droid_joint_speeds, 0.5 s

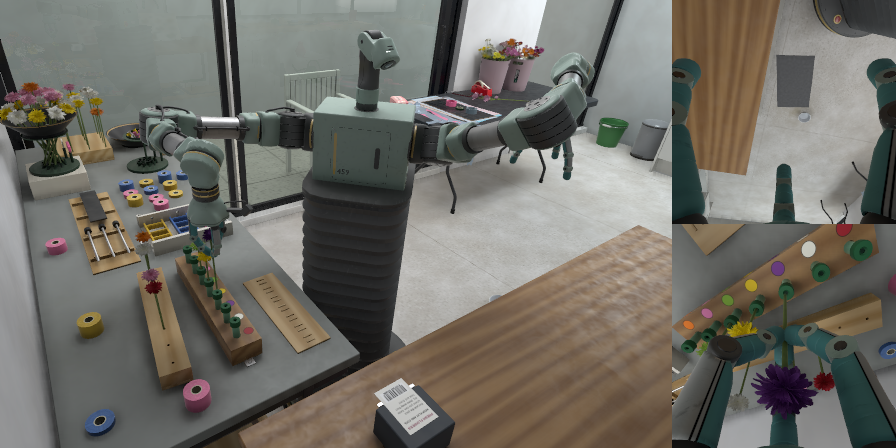R joints 104 57 -98 112 135 -112 106, 443 -300 235, -2 -2 -100, 97 -25 -1, 0, tips 0 -7 146, 8 4 146, -6 4 147. L joints 119 28 46 124 11 120 64, 47 503 406, 0 0 -100, 0 -100 0, 142, tips 0 82 147, 71 -41 147, -71 -41 147. Torso joints 394. Base. Camera 1271 154 858, -85 -15 -51, -20 98 4

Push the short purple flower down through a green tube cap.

[-0.32, 0.04, 0.03, 0.03, -0.37, 0.26, -0.12, 1.00, 0.000, 0.000, 0.000, 0.000, 0.002, 0.001, 0.000, 0.000, 0.000, 0.00, 0.00, 0.00, 0.00, 0.00, 0.00, 0.00, 0.00, 0.000, 0.000, 0.000, 0.000, 0.000, 0.000, 0.000, 0.000, 0.000, 0.000, 0.000, 0.000, 0.000]
